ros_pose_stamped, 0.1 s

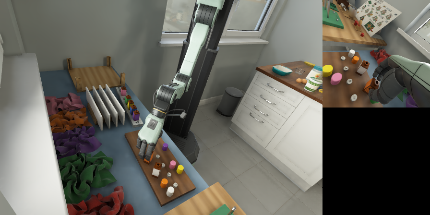R 757 14 85, 3 0 -100, 100 -6 3, 38, tips 20 28 148, 30 85 150, 8 84 150, -13 49 80. Base. Camera 1262 152 709, -79 -20 -58, -36 92 17
pose: {position: {x: 0.7570, y: 0.0137, z: 0.0851}, orientation: {x: 0.729, y: 0.685, z: 0.011, w: 0.009}}
gripper: {position: 0.0380}
thumb: {thumb_x: 0.0195, thumb_y: 0.0277, thumb_z: 0.1484}
index: {index_x: 0.0303, index_y: 0.0852, index_z: 0.1496}
middle: {middle_x: 0.0084, middle_y: 0.0843, middle_z: 0.1498}
ring: {ring_x: -0.0134, ring_y: 0.0486, ring_z: 0.0800}
base: {forward: 0.0000, left: 0.0000, turn_left: 0.000}

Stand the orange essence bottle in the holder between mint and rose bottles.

pose: {position: {x: 0.7571, y: 0.0137, z: 0.0740}, orientation: {x: 0.729, y: 0.685, z: 0.012, w: 0.010}}
gripper: {position: 0.0313}
thumb: {thumb_x: 0.0195, thumb_y: 0.0298, thumb_z: 0.1484}
index: {index_x: 0.0303, index_y: 0.0821, index_z: 0.1496}
middle: {middle_x: 0.0084, middle_y: 0.0793, middle_z: 0.1498}
ring: {ring_x: -0.0134, ring_y: 0.0486, ring_z: 0.0792}
